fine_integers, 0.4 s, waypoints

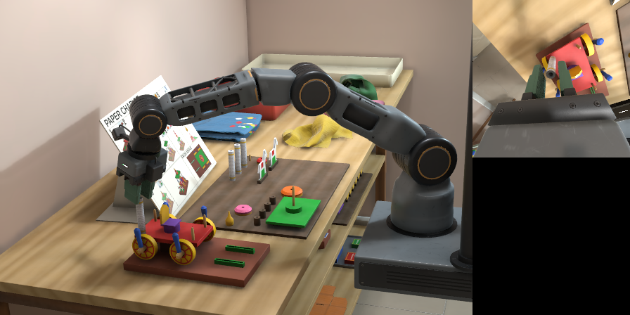R 631 272 165, 26 -10 -96, -38 -93 0, 25. Base. Camera -94 1675 815, 31 -88 -35, -95 -32 -5
63105,27212,16496,30045,-5931,4264,2534,0,0,0

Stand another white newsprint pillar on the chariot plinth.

63185,20694,19529,30366,-5872,3537,3334,2,0,-5
